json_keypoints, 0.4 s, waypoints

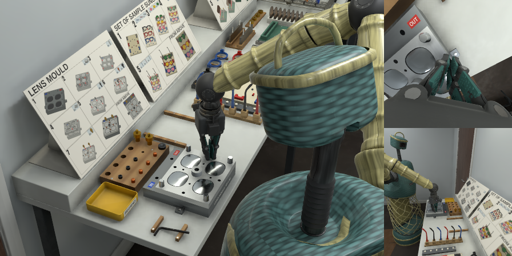R 729 -175 74, 0 0 -100, -24 -97 0, 6. Base. Camera -404 477 1115, 72 -37 -59, -47 -88 -1
{"arm": {"points": [729.1, -175.6, 193.6, 732.2, -162.3, 73.6, 725.8, -188.0, 73.5]}, "base": [0.0, 0.0, 0.000]}

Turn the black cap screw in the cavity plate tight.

{"arm": {"points": [729.7, -175.1, 193.8, 738.1, -170.5, 73.8, 720.4, -179.8, 73.9]}, "base": [0.1, 0.0, 0.001]}
